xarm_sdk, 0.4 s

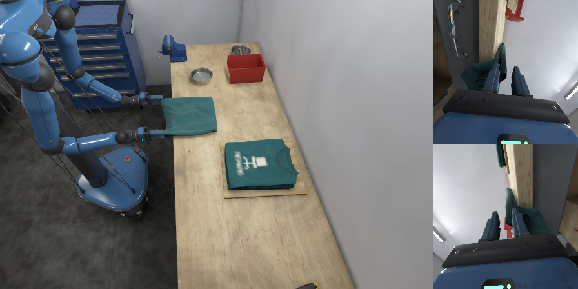R 458 -152 913, 100 -3 0, 0 0 -100, 29. L 462 123 914, 100 -3 0, 0 1 100, 28. Base. Camera 603 -1023 1991, 11 57 -81, 99 -15 3
right.set_servo_cartesian([457.7, -151.6, 913.5, -89.9, 0.0, -91.5])
right.set_gripper_position(259)
left.set_servo_cartesian([461.7, 122.9, 914.2, 90.2, 0.3, 88.4])
left.set_gripper_position(258)
base.move(0.0, 0.0, 0.0)

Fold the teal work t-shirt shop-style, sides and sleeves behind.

right.set_servo_cartesian([437.5, -153.9, 913.9, -90.0, 0.0, -91.4])
right.set_gripper_position(341)
left.set_servo_cartesian([441.8, 126.5, 914.5, 90.2, 0.3, 88.4])
left.set_gripper_position(349)
base.move(-0.1, 0.0, 0.0)
